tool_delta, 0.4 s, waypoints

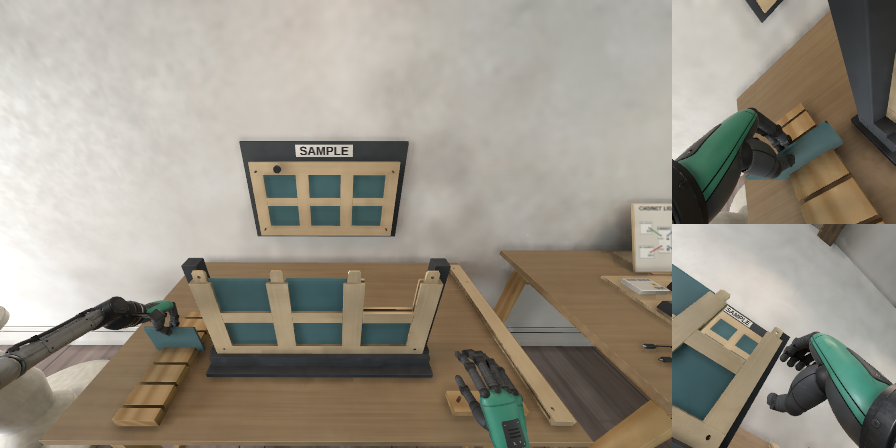R 277 518 282, -12 26 96, -7 -97 25, 51, tips 15 13 125, 21 80 125, 4 80 125, -13 80 122, -27 82 109. L -520 627 462, -1 100 -1, -4 -1 -100, 2, tips 15 -36 125, 25 -53 126, 7 -54 125, -10 -40 63, -21 -39 57. Base. Head 0 28. Camera 1491, 0 48 88, 100 0 0

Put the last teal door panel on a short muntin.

R500500500500500500501t500500499i500500500m500500500r500500500l500500500 L500500496500500500498t501489497i498507497m500502499r500500495l500499496 B500500500
